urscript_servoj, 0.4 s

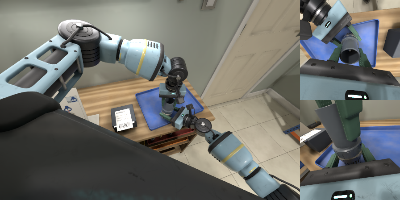R joints 55 19 -67 80 -68 21 -74, 496 87 48, 27 93 -25, 96 -28 0, 60. L joints 113 19 -112 90 -85 71 -91, 493 76 120, -1 2 -100, -35 94 2, 48. Torso joints 472. Base. Head 23 52. Camera 139 30 585, 57 24 -78, 39 -92 0
servoj([0.9618, 0.3391, -1.1627, 1.3956, -1.1933, 0.3748, -1.2830]) # right
rq_move(115) # right
servoj([1.9695, 0.3274, -1.9471, 1.5629, -1.4795, 1.2413, -1.5847]) # left
rq_move(144) # left
set_torso([0.472])
set_base([0.000, 0.000, 0.0000])
set_head([0.4004, 0.8997])

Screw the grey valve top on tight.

servoj([0.9647, 0.3419, -1.1630, 1.4023, -1.1946, 0.3740, -1.2819]) # right
rq_move(140) # right
servoj([1.9709, 0.3307, -1.9422, 1.5719, -1.4894, 1.2437, -1.8769]) # left
rq_move(117) # left
set_torso([0.471])
set_base([0.000, 0.000, 0.0001])
set_head([0.3991, 0.8983])
